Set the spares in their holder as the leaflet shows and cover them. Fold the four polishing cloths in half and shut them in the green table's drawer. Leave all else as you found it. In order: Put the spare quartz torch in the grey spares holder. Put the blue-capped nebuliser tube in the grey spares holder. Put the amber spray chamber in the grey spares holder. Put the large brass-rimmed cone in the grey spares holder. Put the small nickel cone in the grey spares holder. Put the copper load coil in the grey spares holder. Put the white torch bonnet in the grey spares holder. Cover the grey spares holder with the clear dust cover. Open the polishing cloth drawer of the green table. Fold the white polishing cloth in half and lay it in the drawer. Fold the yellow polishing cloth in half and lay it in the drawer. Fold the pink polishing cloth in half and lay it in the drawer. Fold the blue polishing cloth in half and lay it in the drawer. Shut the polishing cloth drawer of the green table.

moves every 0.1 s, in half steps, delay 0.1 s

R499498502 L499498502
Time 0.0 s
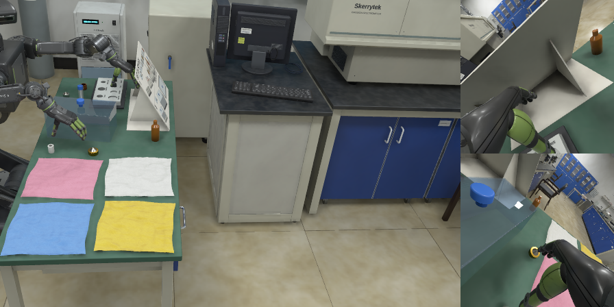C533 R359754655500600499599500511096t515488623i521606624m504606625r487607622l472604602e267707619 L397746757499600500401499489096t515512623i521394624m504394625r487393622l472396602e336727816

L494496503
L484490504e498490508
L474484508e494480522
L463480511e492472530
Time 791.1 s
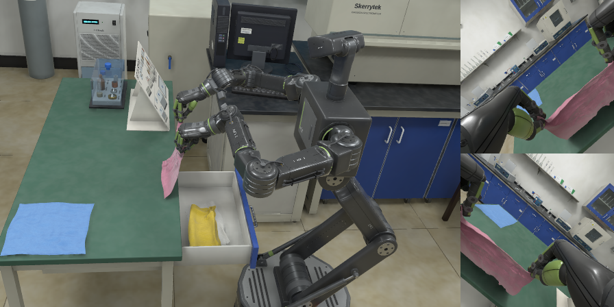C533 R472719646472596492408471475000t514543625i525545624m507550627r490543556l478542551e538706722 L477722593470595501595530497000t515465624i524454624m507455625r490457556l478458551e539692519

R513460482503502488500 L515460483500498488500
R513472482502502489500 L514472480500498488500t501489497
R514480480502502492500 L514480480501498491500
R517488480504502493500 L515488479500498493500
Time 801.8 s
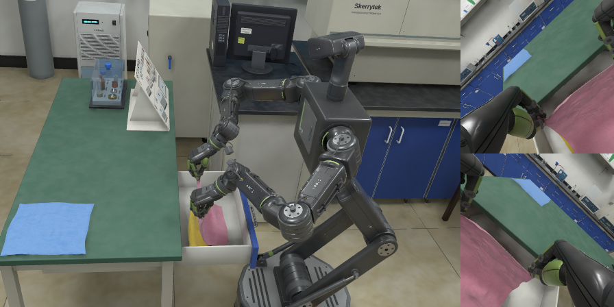C533 R491765616497600499403497477000t515543625i525546624m507549627r490543556l478542551e524712698 L497767561497600500600503500000t516463624i525453625m507455625r490457556l478458551e564711496

R491524499 L491524499
R497520501e499504497 L497522501
R505518503 L504518500e500504500
R516514505 L515514502
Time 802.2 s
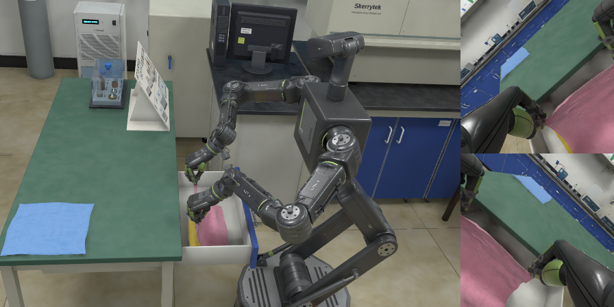C533 R489770615497600499403497477000t515543625i525546624m507549627r490543556l478542551e525714698 L495773560497600500600503500000t516463624i525453625m507455625r490457556l478458551e564713497

R525512505 L523510504501500503500
R529512505 L530512504
R530512504 L530512504
R527514502 L526512503
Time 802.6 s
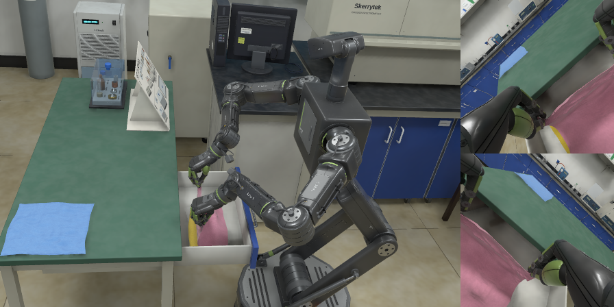C533 R493774616497600499403497478000t515543625i525546624m507549627r490543556l478542551e526716698 L499776561496600500600504500000t516463624i525453625m507455625r490457556l478458551e566715496

R526516503 L524516502
R523514504 L524516502499500497500
R523514504501500498500 L521516503
R524516502 L521516503
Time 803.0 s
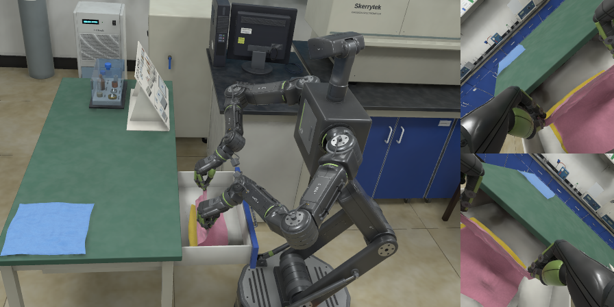C533 R498777617497600499403497478000t515543625i525546624m507549627r490543556l478542551e527719699 L505780561496600500600504500000t516463624i525453625m507455625r490457556l478458551e568717495

R522516501 L523516504501500498500
R521516503501500498500 L523516504
R523518504 L521516503
R523516504e504508500 L521516503498500499500
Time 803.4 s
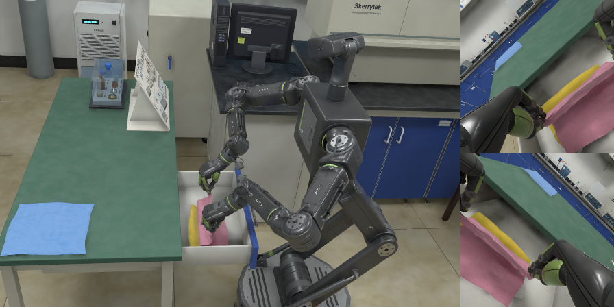C533 R503781617498600500403498478000t515543625i525546624m507549627r490543556l478542551e528722699 L509784562498600500600502500000t516463624i525453625m507455625r490457556l478458551e570719495

R521516503499500497500e503504499 L521518503499500497500
R521516503 L521516503
R521518503 L521518503
R521518503 L521518503
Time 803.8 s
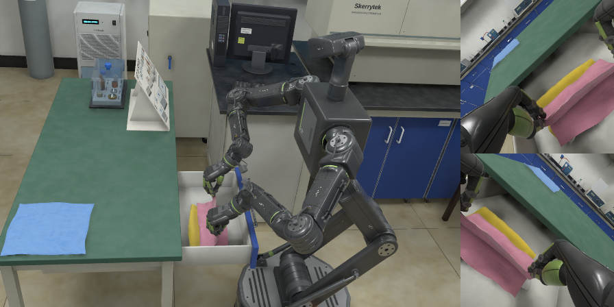C533 R508785617500600500403500478000t515543625i525546624m507549627r490543556l478542551e529724699 L514788562499600500600501500000t516463624i525453625m507455625r490457556l478458551e572721495

R521518503 L521518503e503504499
R519516504 L518516501
R517514503 L513512501
R512510503 L511510502499500497500
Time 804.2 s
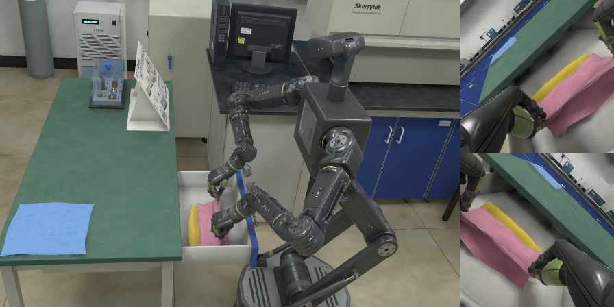C533 R511789618500600500403499478000t515543625i525546624m507549627r490543556l478542551e531727699 L518792563499600500600501500000t516463624i525453625m507455625r490457556l478458551e573722495

R508506502 L508508502
R503502502 L504504500500500500500
R502500501
hold
